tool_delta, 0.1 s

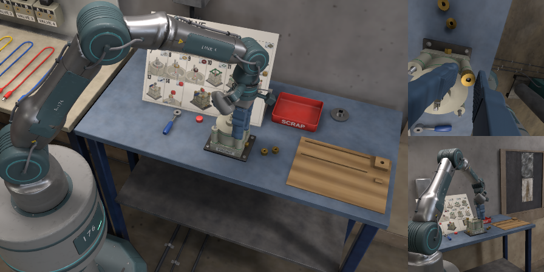R 91 940 851, -9 98 -19, -41 -21 -89, 29. Base. Camera 1055, -1 75 67, 100 1 0

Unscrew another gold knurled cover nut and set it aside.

R495500497500489551500 B500500500
